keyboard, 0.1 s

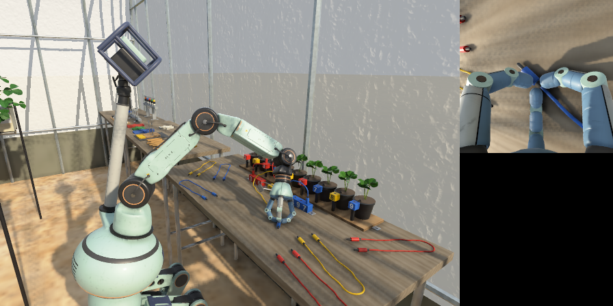R 180 554 904, -14 82 -55, 19 57 80, 12, tips 0 -14 133, 12 7 132, -13 7 132. Base. Camera 561, 0 30 96, 100 1 0

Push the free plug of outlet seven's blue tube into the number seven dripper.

> f1 x6 thumb 0 -4 0 middle 1 -1 0
